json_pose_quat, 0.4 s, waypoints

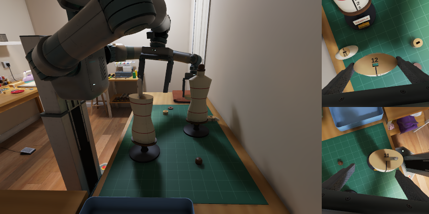R 436 -125 334, -13 -23 -96, -93 37 4, 120. L 645 326 141, -3 -27 -96, -99 14 -1, 122. Base. Camera 563 -780 528, -13 91 -40, 99 13 -2
{"right": {"position": [0.436, -0.125, 0.334], "rotation": [0.120, 0.558, -0.819, 0.059], "gripper": 0.120}, "left": {"position": [0.645, 0.326, 0.141], "rotation": [0.100, 0.650, -0.748, 0.094], "gripper": 0.122}, "base": [0.000, 0.000, 0.000]}

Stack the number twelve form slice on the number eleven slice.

{"right": {"position": [0.553, -0.141, 0.262], "rotation": [0.065, 0.387, -0.919, 0.020], "gripper": 0.073}, "left": {"position": [0.549, 0.238, 0.219], "rotation": [0.097, 0.639, -0.758, 0.085], "gripper": 0.112}}
